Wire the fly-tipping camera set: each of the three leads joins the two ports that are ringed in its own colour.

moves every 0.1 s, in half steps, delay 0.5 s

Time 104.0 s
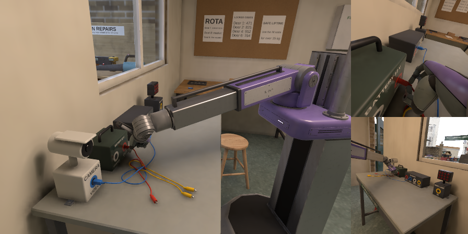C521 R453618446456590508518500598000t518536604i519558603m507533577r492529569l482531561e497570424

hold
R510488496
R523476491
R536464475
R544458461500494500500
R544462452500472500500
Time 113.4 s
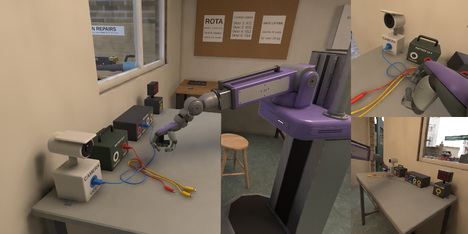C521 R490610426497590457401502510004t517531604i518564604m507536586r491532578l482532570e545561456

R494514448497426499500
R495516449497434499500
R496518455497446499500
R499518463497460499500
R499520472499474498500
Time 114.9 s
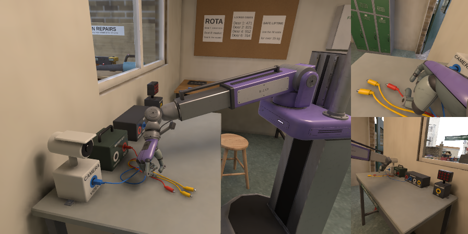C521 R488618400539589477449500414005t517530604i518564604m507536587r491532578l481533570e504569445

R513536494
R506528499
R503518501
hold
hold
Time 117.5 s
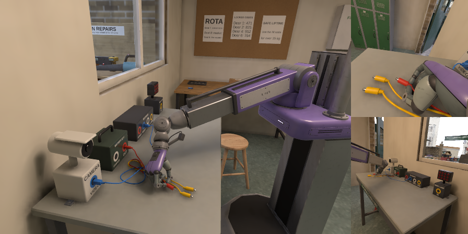C521 R495626396537590477447500415000t518537604i519556603m507533580r491530572l483531563e513576442

hold
hold
hold
R499492514500508500500
R496486528500518500500
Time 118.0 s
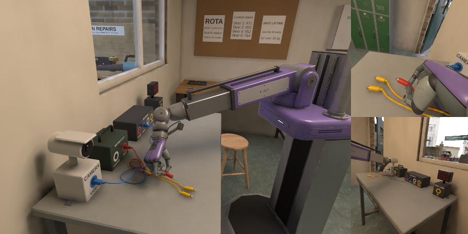C521 R494619402537590477447500415000t518537604i519556603m507533578r492530570l483531562e512569446

R494480544500530500500
R494480551500538500500
R493480558500546500500
R495482561500550500500
R495484561500550500500
R495488561502550499500t500503498i501496498m500500499
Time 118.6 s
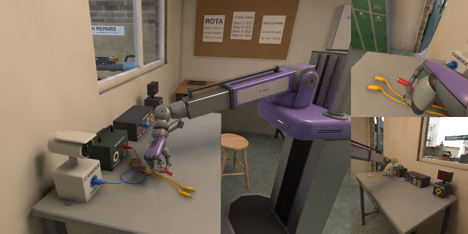C521 R493617405536590474442500419000t518537604i519556603m507533578r492530570l483531562e513568449

R496490559502552499500m500500498r500500497l501500500
R498492558502552499500t500504497i501495497m500500497r500500496l501500499
R499494559500552500500t500505497i501495497m500500496l501500498
R498494558500552500500m500499496r500499496l501500497
R498496558503552501500i501495497m500499496r500500496
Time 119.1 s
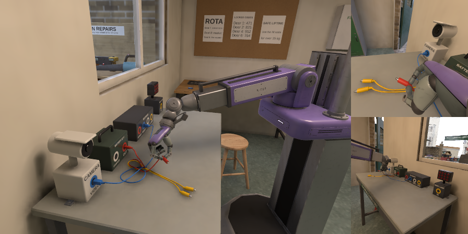C521 R491612419524590462415500447000t518537604i519556603m507533578r492530570l483531562e526564461

R498496555503552501500t500504497i500496498m500500497r500500496l501500498
R497498553503552501500t500504498i500497499m500500497r500500496
R497500553503550501500
R499500536503534501500l500501500
R500500516500516500500
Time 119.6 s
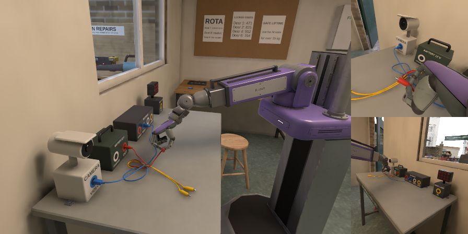C521 R489610433506589455400501490000t518538604i520553602m507533574r492529568l483530560e539562467

R499500503t501504498
Rl501500500
R503500501500498500500t500502500i500499500
R504500495501486502500t500498501i499503501m500500503r499500503l500500502
R504502491503474501500t500493501i499510503m500502511r500499506l500500508
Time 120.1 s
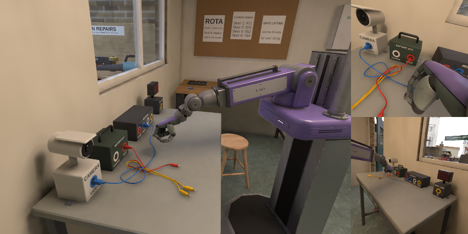C521 R487610446488590458405501531000t517540603i520551601m507532570r492529565l483531557e546561467

R502504487504460500500t500491501i498513503m499503511r499501509l500500511
R501504483504448502500t500492501i498511502m499502508l500501511
R501504483504438502500r500501504
R503506482504432502500t500498499m500501503r500501503l500502505
R503506482505430504500t500499499m500501503r500501503l500501502
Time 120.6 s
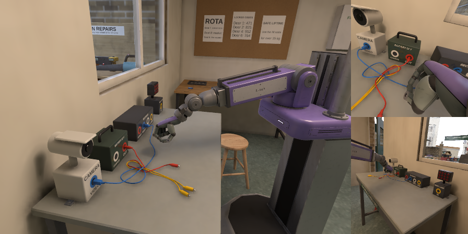C521 R487610446488590458404501529000t517540604i520552602m507532571r492529564l483531557e546561468

R502506480505430504500m500501503l500501502
R500506481503430505500m500501503
R501508483503430505500
R503510482503428505500m500501502
R503510482502430503500
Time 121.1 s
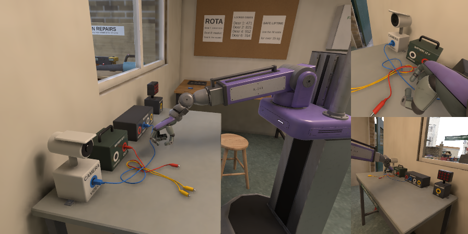C521 R488612442506592460401500484004t517531605i518565605m506535582r492530575l482531569e537562473

R503510482500430504500
R502512480500432504500
R503512482500440504500
R503512486499452503500
R504510488499466503500
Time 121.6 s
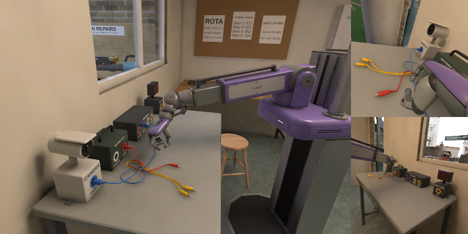C521 R489614437522594474429497430006t517530604i518566605m506536586r492531578l481532570e520564475

R503508489500478500500
R503504493500490500500
R502502499
hold
hold
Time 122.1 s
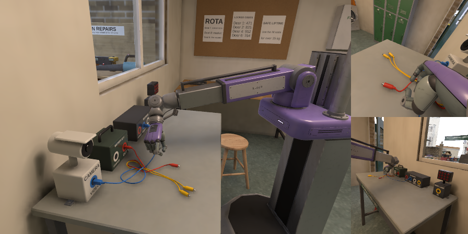C521 R489617433529595488476495403006t517530604i518566605m506536586r492531578l481532570e504566470

R503500501
R513504499501500497500
R524510497502500492500
R533520496504500484500
R536528497504500479500
R528534497502500485500
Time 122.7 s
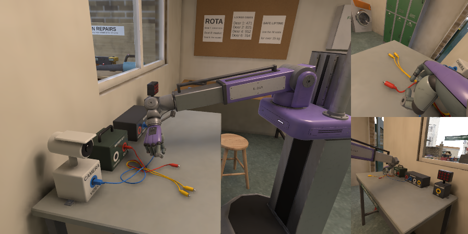C521 R490618432529595491485495401006t517530604i518566605m506536586r492531578l481532570e501567468

R522538498
R513534499501500497500
R507528500
R503520501
R503512501
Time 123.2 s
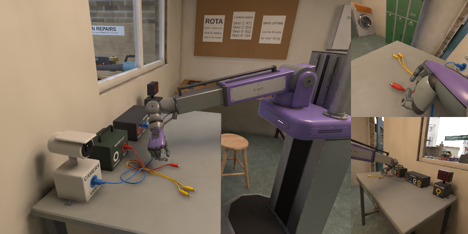C521 R496622431538592493485499401006t517530604i518566605m506536586r492531578l481532570e502571466

Ri500499500
R501504502
Rt500503500i500498500m500499499r500500498l501500499
Rt500505499i500496499m500498496r500499496l502499496
hold
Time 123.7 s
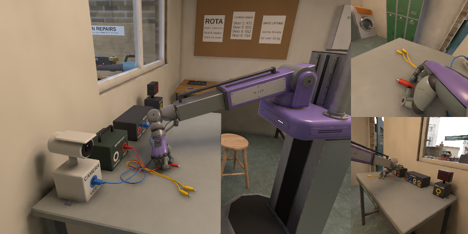C521 R499630431542591493485500401006t517530604i518566605m506536586r492531578l481532570e504579466

Rt500504499i501497499m500498496r500499496l502499496
R503500501i500498500m500498496r500499496l502500496
Rt500502500i500498500m500499496r500499496l501500496
Rt500502500i500498500m500499496r500499496l501499496
Rt500502500i500498500m500499496r500499496l500499496
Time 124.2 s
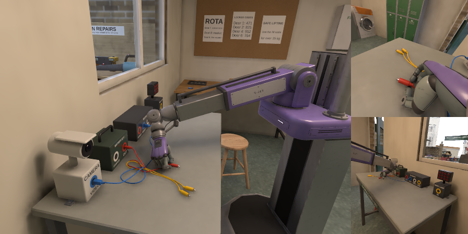C521 R499630431542591493485500401002t518532603i518564604m506535585r492531576l482532569e503579466

Rm500499496r500499496l500500498
Rt499501501m500500498r500500497l500501500
Ri500499500m500501500r500501499l500501502
Rm500501502l500500503
Rt500501500i500498500
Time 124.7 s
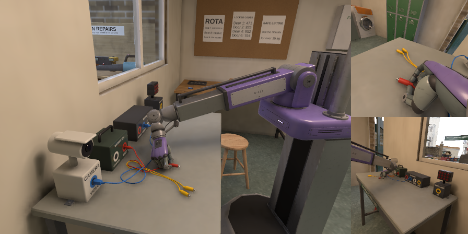C521 R499630431542591493485500401000t518536602i519560603m507533579r492530571l483531562e504579466

R501496502t500502500r499500500
R501490502
R501480502499500503500r500500499
R500472504497500507500r500500499
R497464511497500514500
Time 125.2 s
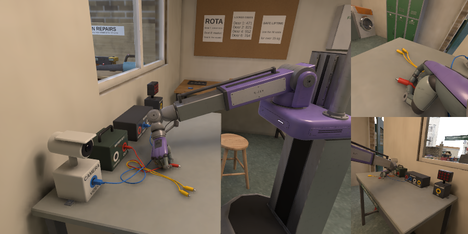C521 R499630431542591493485500401000t518538603i519559603m507533576r492530569l483531561e504579466

R494458518494500520500t500502499l501501501
R493460523494500520500i500498499
R492470526494500513500m500500501
R494482520497500507500r499500500l501500502
R497492511
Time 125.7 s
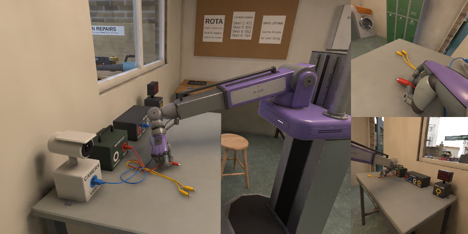C521 R499627431540591493485499401000t518538604i519559604m507533577r492530570l482530562e504576466

R500498504
hold
hold
hold
hold
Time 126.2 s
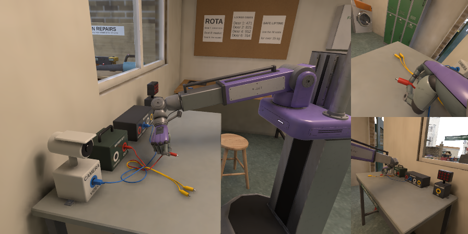C521 R496619436528595489485493401000t518538603i519559604m507533578r492530570l483531562e508568472

R497504507502490503500
R492510514504478507500
R489516523506470510500i501497498m500500499r500500498l501500500
R488518531509464511500
R489518540509456511500r500500497
R490516546511450510500t500503499i500498499l501501500
R495514553513448506500
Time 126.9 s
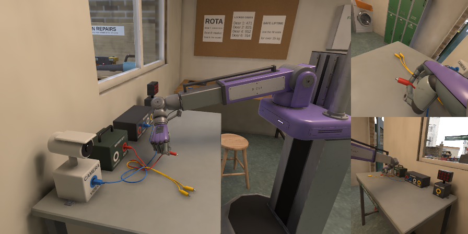C521 R496619437527596490488493401000t518538603i519559604m507533578r491530571l482531563e507568473

R498510558514448501500t501503498m500500499l501500500
R501508563515452493500t501504498i500497499m500500498r500500497l501500499
R505506565516454488500i501496498m500500496r500500496l501500498
R506504564515460486500t501505498i501495498m500499496l501500497
R508502559513466487500t501506497m500499496r500500496l501500497
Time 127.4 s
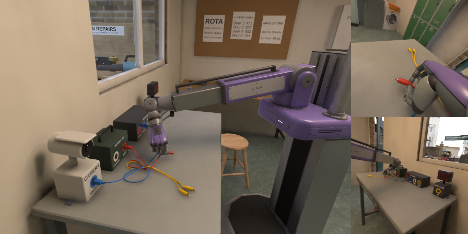C521 R492624446519598504522500402000t517538604i519558603m507533577r492530570l482531562e498569472

R509502549510472494500i501495497m500500497r500499496
R510502539508478498500t501507496
R506500522504488500500t501506497i500496498m500500498
Rt500503498i500497499m500500499
R501498502i500498499m500500502r500501500l501500502
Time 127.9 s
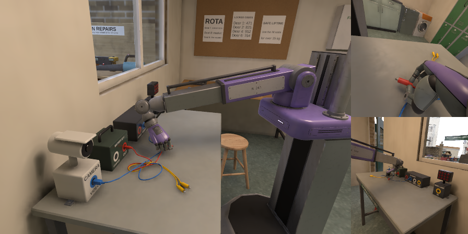C521 R492626462518595524560508420000t517539604i519558603m507533574r492530567l482531560e489571473

Rm500500504r500501502l501500504
Rm500500505
R502500508t501503499r499500502l501501504
R506500522500498500500
R510498536501498502500m500501502r500500501
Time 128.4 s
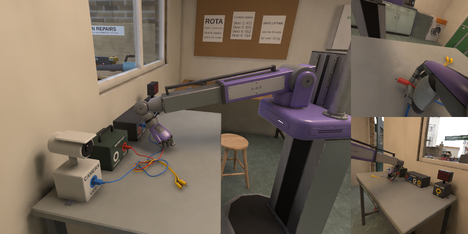C521 R493626470517593531572510431000t517539604i519557603m507533570r492529564l483531557e488572473

R514496546502498503500
R516496553m500501502l501500502
R517498562
R517498567504498502500r499500500
R518496568505498504500
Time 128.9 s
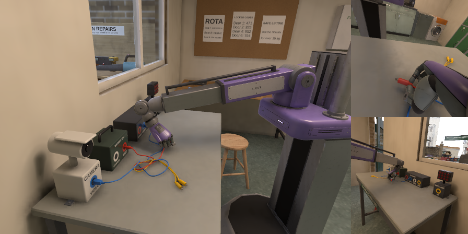C521 R494626472517593532572510432000t517539604i519558603m507532575r492530568l483531561e488572475

R517496562
R515496552503498501500
R510494524500506500500
R506488494497524502500
R501482471491540505500
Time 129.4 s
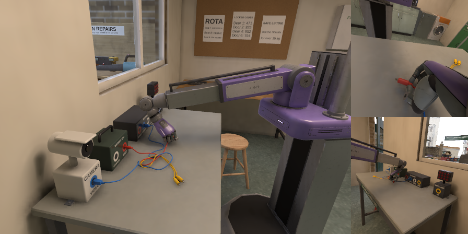C521 R497625486514593533573513433000t517539604i519558603m507533577r492530569l483531562e493571486

R499478461487552510500
R499478461484556512500t500503498
R498482466482558513500i501497498m500500499r500500498l501500500
R496484470480560513500t501504497i501496498m500499498r500499496l501500499
R495488473480560510500t501505497m500499496l501500497
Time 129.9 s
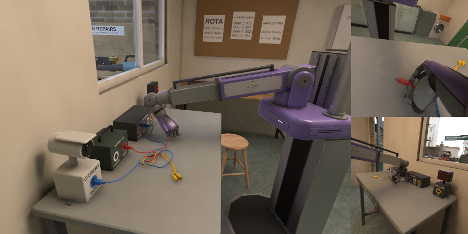C521 R500624495515593533568514428000t517539604i519558603m507533577r492530570l483531562e497569495

R494490475478560506500i501495498m500499496r500499496
R493492476478560502500t501506497m500500496r500500496l501500497
R489492478478560499500m500500497r500500496
R490494480481560495500
R491496485484558489500
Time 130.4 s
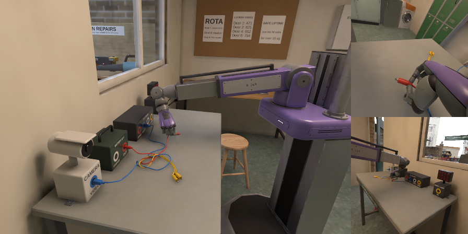C521 R499619485517598512526508404000t517539604i519558603m507533576r492530569l483531562e506564502

R491496489486556478500
R489496490489552471500
R491498494494550464500
R492498495497550469500
R491498496499556479500
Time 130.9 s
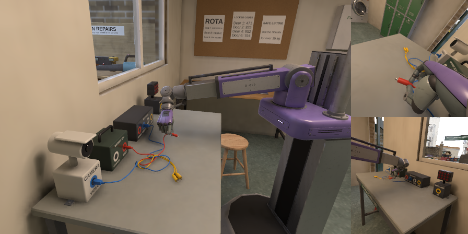C521 R496617478516598487474491404000t517539604i520557604m507533571r492529564l483530557e517566508

R489496497499560491500
R485496498499562498500
R483496499500562500500
R481498500501562502500
R480498503501562502500
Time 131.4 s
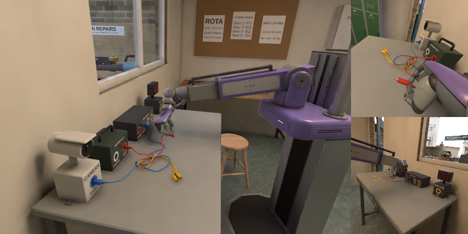C521 R494616475530590469432497427000t517539604i520557604m507533571r492529564l483530557e521567509

R480498503501562502500
R482498502501564502500
R482498502502564503500
R483498503502562503500
R486500504501562502500
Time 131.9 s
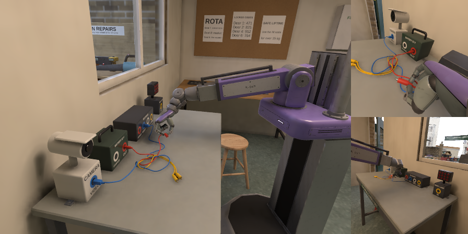C521 R489616474514589457404501472000t517539604i520557604m507533571r492529564l483530557e533566504

R488502507501562502500
R487502510503564501500
R489504513503562501500
R489504516501564502500
R488506519501564502500
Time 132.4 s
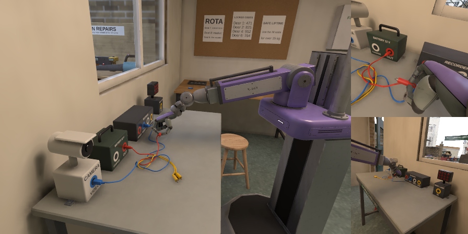C521 R483615475488589456404500526000t517539604i520557604m507533571r492529564l483530557e542566492

R488504519501564502500
R488504519501564502500
R488504519501562502500
R486506520503564501500
R485506518503564501500
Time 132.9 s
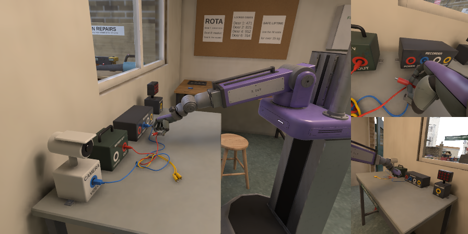C521 R479616478467589468431501573000t517539604i520557604m507533571r492529564l483530557e542567478

R487506517502558499500
R488504515502550499500
R491504512502540499500
R495502510500530500500t500505497m500500499
R497500507500518500500t501503498i500497498m500500501l501500501
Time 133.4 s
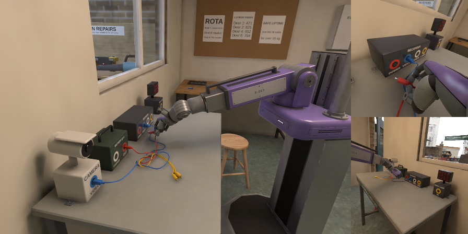C521 R475618483454588490480500598000t517539604i520557604m507533571r492529564l483530557e532569466

Rt501502499i500498499m500500503r499501501l501500503
Rm500500505r499501503l501501504
Rm500501505l501501505
Rr500500502
hold
